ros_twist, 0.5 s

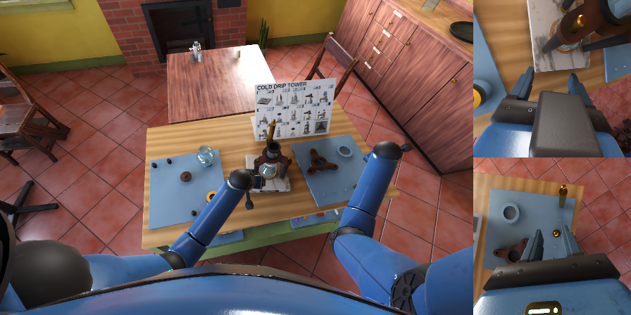R 547 -541 189, 27 -41 -87, -83 -56 0, 38. L 490 -53 130, 42 -27 -87, -16 -96 22, 69. Base. Head 3 57. Camera 100 3 917, 54 3 -84, 5 -100 0

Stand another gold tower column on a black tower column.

right_twist: {linear: {x: -0.005, y: -0.013, z: -0.005}, angular: {x: 0.00, y: 0.00, z: 0.00}}
right_gripper: {position: 0.038}
left_twist: {linear: {x: 0.000, y: 0.000, z: 0.000}, angular: {x: 0.00, y: 0.00, z: 0.00}}
left_gripper: {position: 0.069}
cmd_vel: {linear: {x: 0.000, y: 0.000}, angular: {z: 0.000}}
head: {pan: 0.00, tilt: 0.00}
